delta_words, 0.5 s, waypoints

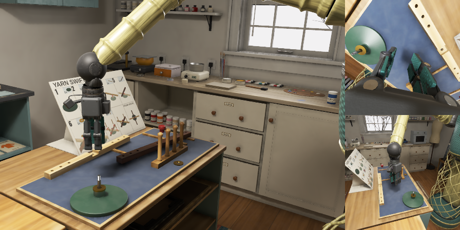R -226 385 987, 1 100 1, -1 -1 100, 41. Base. Camera 525, 1 28 96, 100 -4 0

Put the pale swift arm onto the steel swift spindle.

R left 32 down 30 away 109 ccw 41 B500500500
